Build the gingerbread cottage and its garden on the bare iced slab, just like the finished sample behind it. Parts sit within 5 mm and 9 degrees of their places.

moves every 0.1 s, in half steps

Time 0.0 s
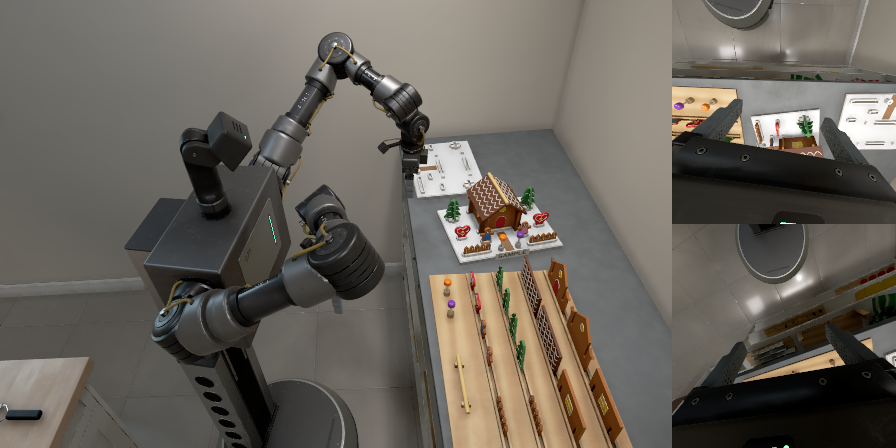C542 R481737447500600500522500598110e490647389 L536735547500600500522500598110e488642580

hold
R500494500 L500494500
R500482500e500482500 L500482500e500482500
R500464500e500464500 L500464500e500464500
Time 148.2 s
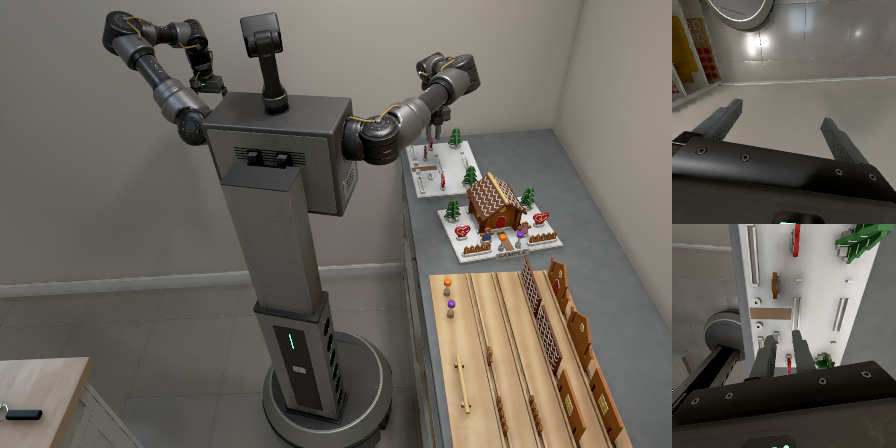C542 R568759642500600501595499531024e577668585 L366716657500600500404500528110e330623612

R523436418498456501500e557444427
R518450436498470501500e538446442
R514466455498482501500e523458459
R508482476498492501500
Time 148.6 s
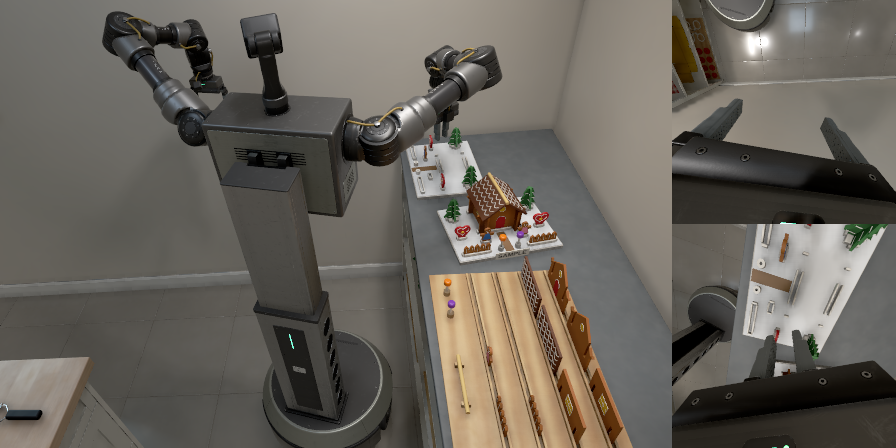C542 R572748629500600501586499551024e586658573 L366716657500600500404500528110e330624612

R503494491
hold
hold
hold
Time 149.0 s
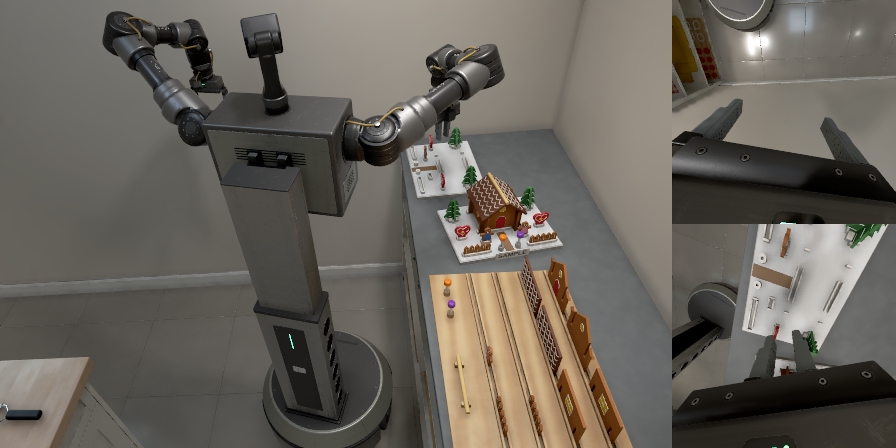C542 R572748628500600500585500553024e587657572 L366716657500600500404500528110e330624612

B500500498
B500500492
B500500483
B500500474
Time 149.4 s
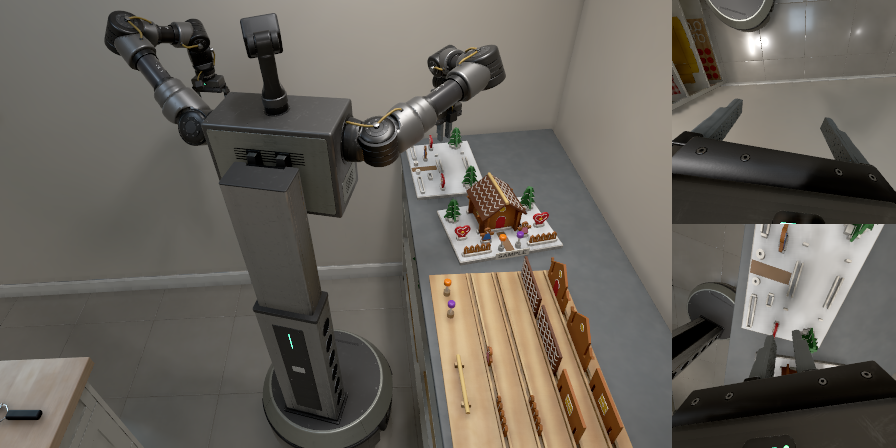C542 R574748625500600500586500551024e588657569 L369716659500600500405500531110e332624614

R503500498 L506498501 B500500465
R505500497 B500500457
B500500448
B500500442
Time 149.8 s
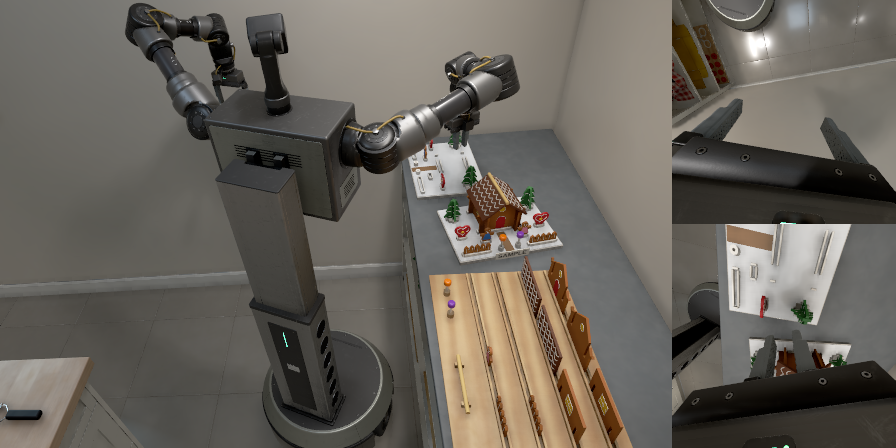C542 R587748607500600500592500540024e593657550 L387716667500600500409500542110e344623627

L502500499 B500500436
R501500497 L502500499 B500500430
B500500425
B500500422
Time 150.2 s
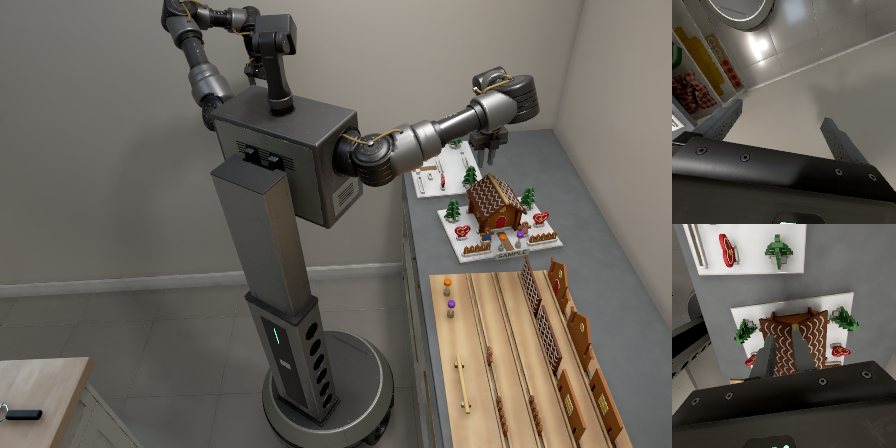C542 R602748577500600500598500520024e596657520 L418716676500600500420500559110e368623645

B500500418
B500500417
B500500416
B500500416
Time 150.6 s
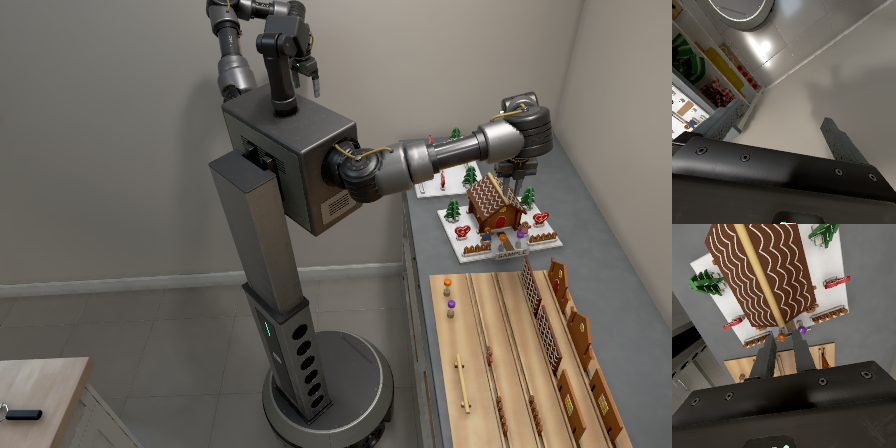C542 R611748537500600500600500496024e592657483 L457716677500600500436500577110e401623660

L500500500 B500500417
B500500420
B500500421
B500500426
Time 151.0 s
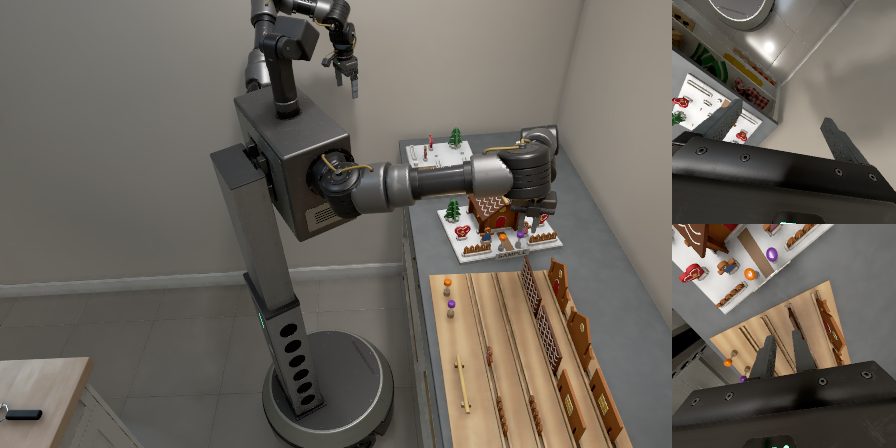C542 R610748496500600500596500472024e579657448 L494716669500600500457500590110e436623666

B500500432
B500500437
B500500444
L497500502 B500500451
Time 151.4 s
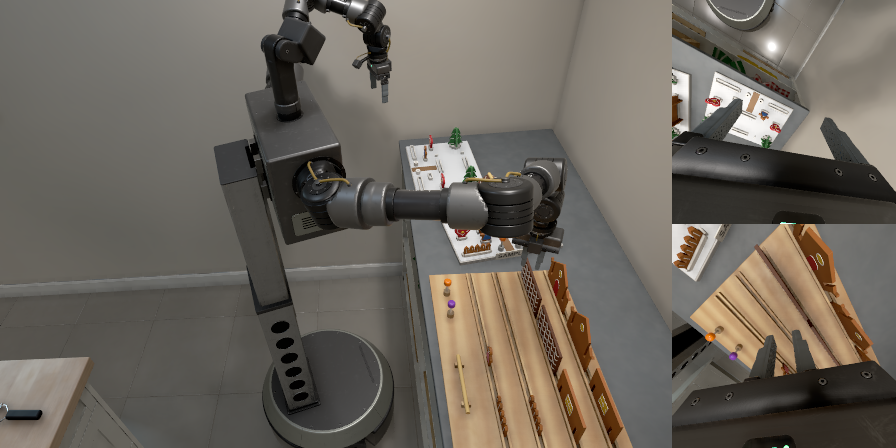C542 R603748465500600500589500455024e563657424 L522716657500600500474500597110e464623665

R499500503 B500500459
L497500502 B500500467
B500500476
R499498503 L497500502 B500500485
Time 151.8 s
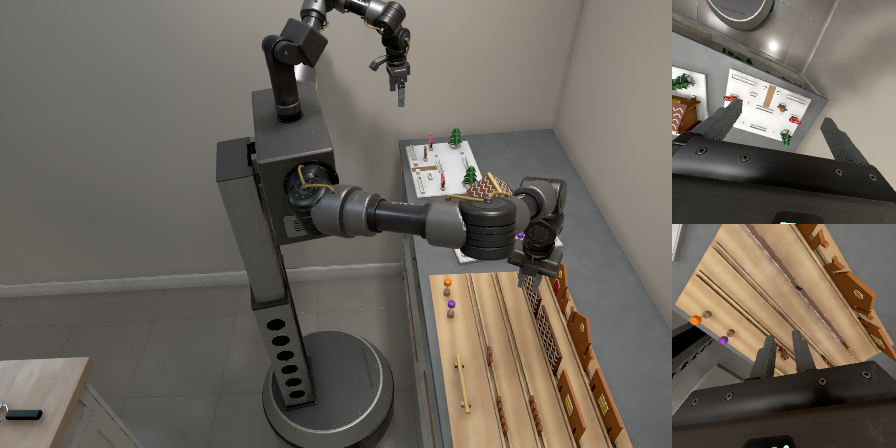C542 R596748449500600500584500446024e553657412 L535716648500600500485500599110e478623662

R500498504
hold
hold
hold
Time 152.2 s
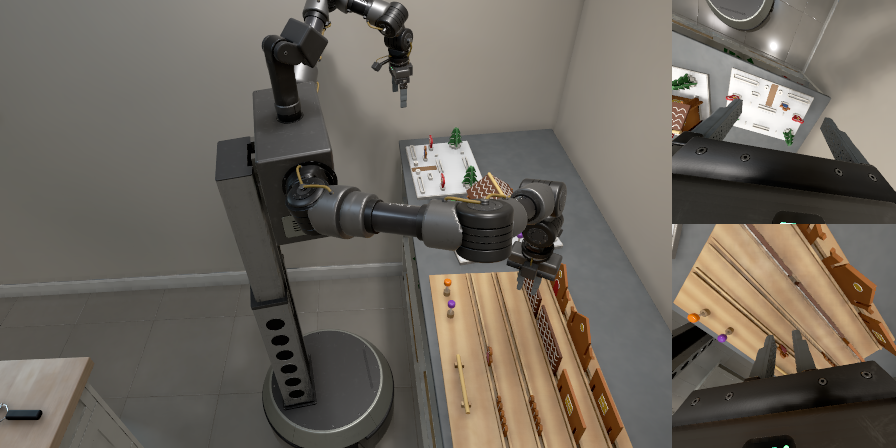C542 R596748448500600500583500445024e552657412 L536716648500600500486500599110e480624662

hold
hold
R488510489500496500500
R474520479500488500500
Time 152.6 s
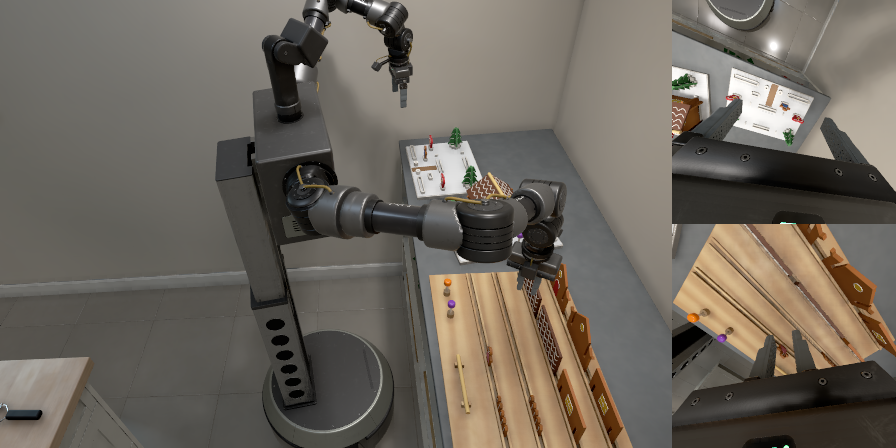C542 R595748448500600500584500446024e551657411 L536716648500600500486500599110e480624662

R455538460500472500500
R441550445500460500500
R428560433500448500500
R425562432500444500500
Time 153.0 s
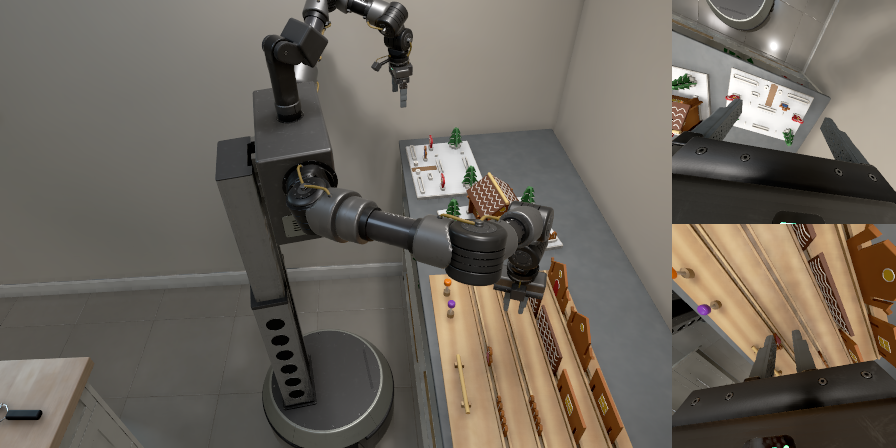C542 R586756440500600500593500464024e545661400 L536716648500600500485500599110e480624662

R429568434500448500500e448544434
R442566447500460500500e454546444
R462560467500478500500
R483546485
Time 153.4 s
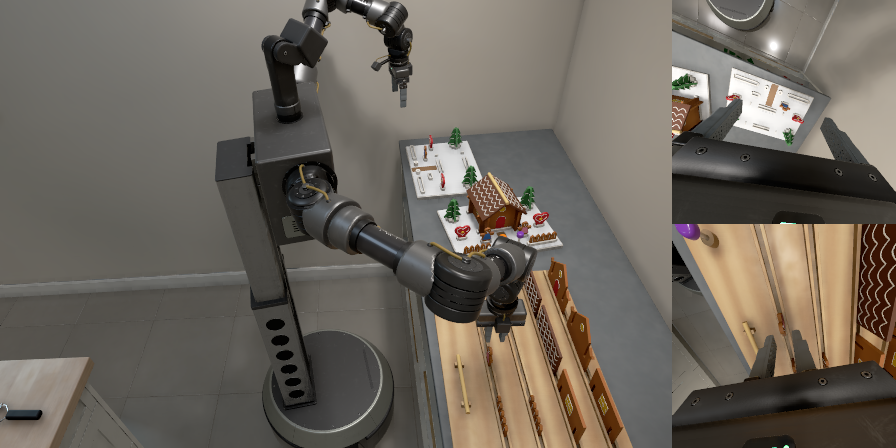C542 R573770427501600500600499496024e537670389 L536716648500600500486500599110e480623662

R495530496
hold
hold
hold
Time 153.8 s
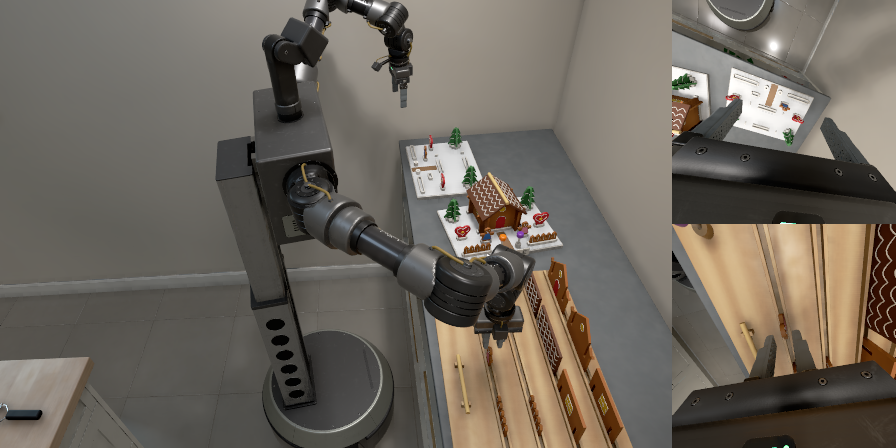C542 R572774427500600500600500496024e537672389 L536716648500600500485500599110e480623662

hold
hold
R500514500
R500530500
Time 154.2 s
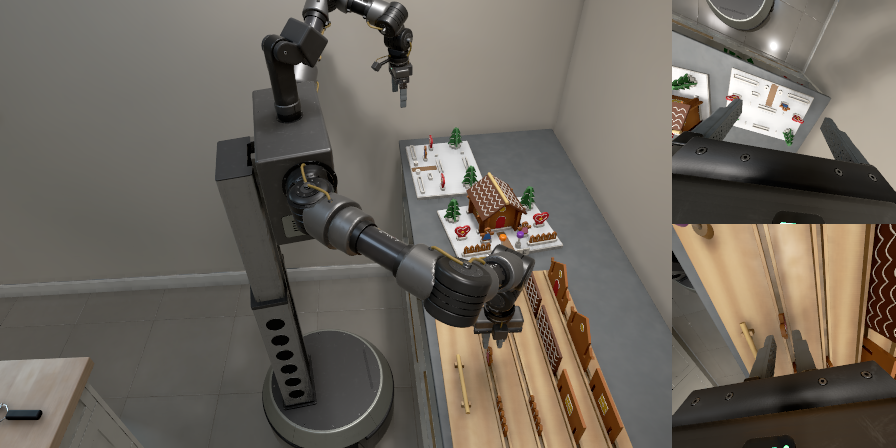C542 R572775427500600500600499496024e537672390 L536716648500600500486500599110e480623662

R498546501
R498554501
R500548500e503536505
R499536498e497532499
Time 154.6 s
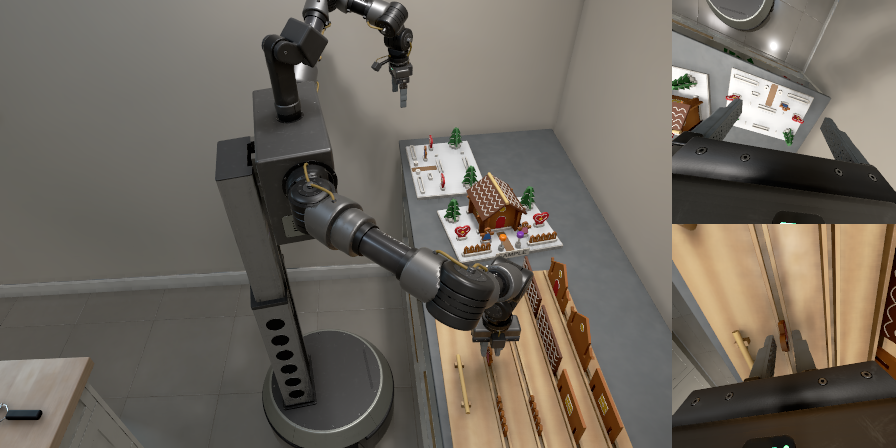C542 R572783427500600500600500496024e538678391 L536716648500600500486500599110e480623662

R499518498
hold
hold
R500500500500500500493
hold
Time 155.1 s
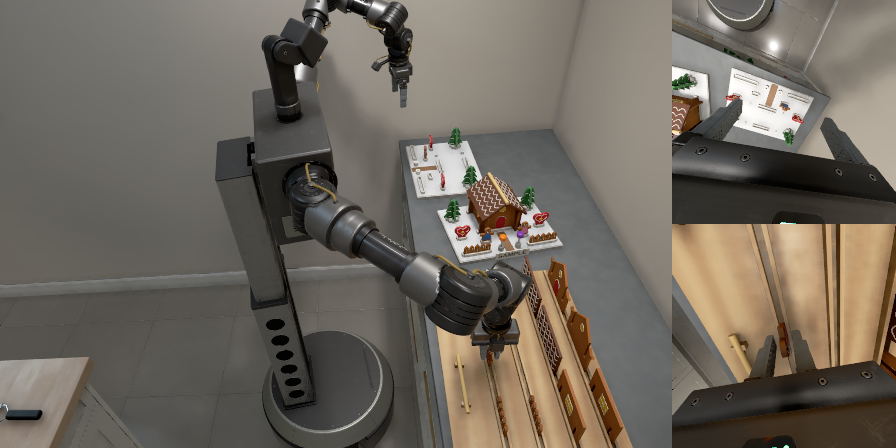C542 R572787427500600500600500496024e538680391 L536716648500600500485500599110e480624662

hold
hold
R500500500500500500494
hold
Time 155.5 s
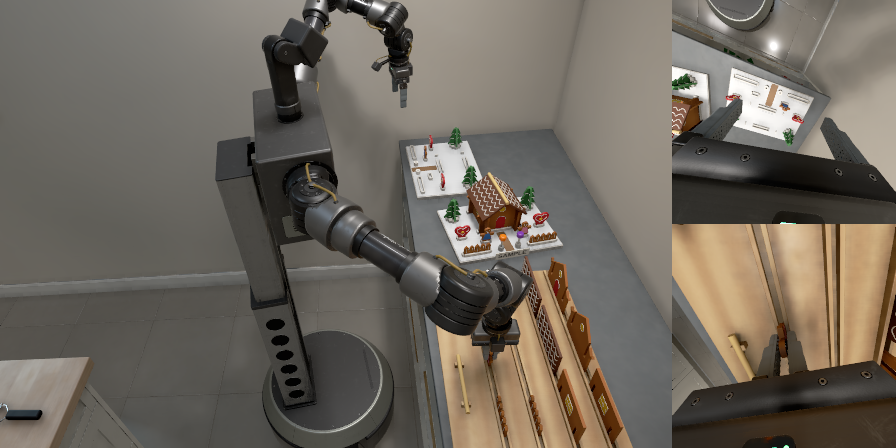C542 R572787427500600500600500496011e538680391 L536716648500600500485500599110e480624662

R500498500500500500497
hold
R500500500500500500497
hold
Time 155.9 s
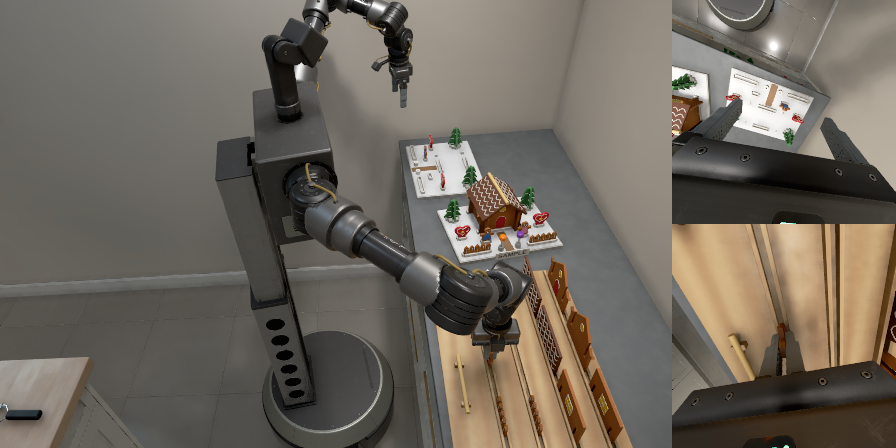C542 R572787427500600500600500496007e538680391 L536716648500600500485500599110e480624662

hold
hold
R500482500
R501464502
R505442511
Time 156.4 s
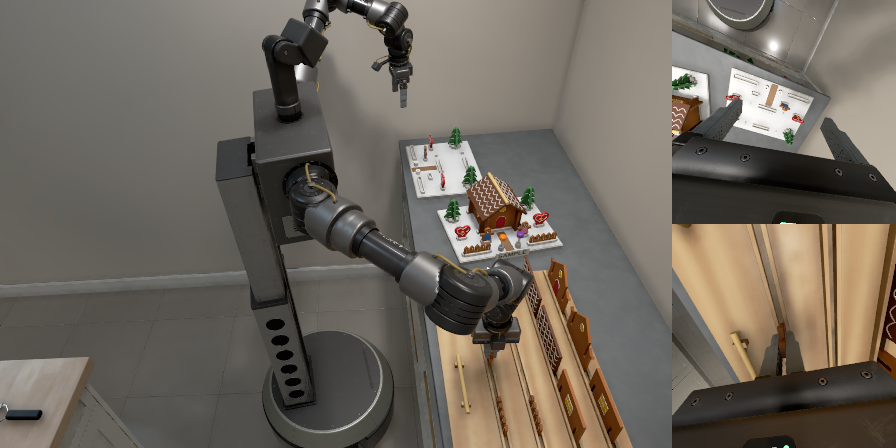C542 R572784427500600500600500496007e538679391 L536716648500600500485500599110e480624662

R509430525500504500500
R519428552500510500500
R529438574500518500500
R535444591500524500500
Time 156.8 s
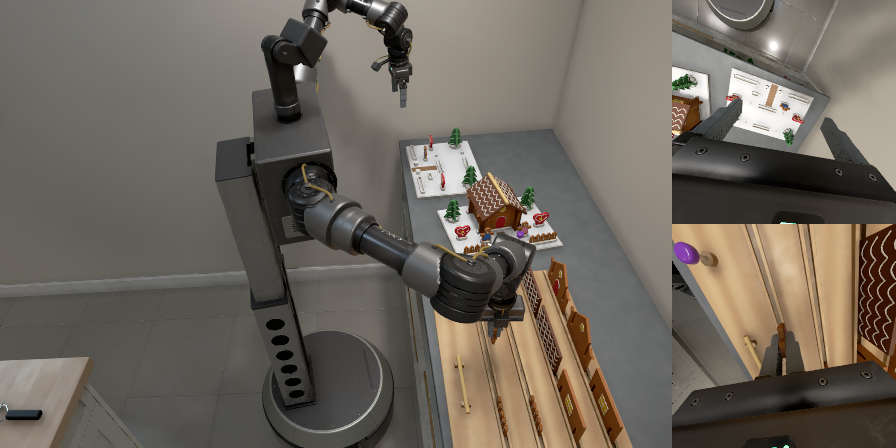C542 R576770436501600500599499490007e541673394 L536716648500600500485500599110e480624662

R538444595498526501500
R538444595498528501500
R537444593501528502500e549464580
R533448588501524502500e543450582
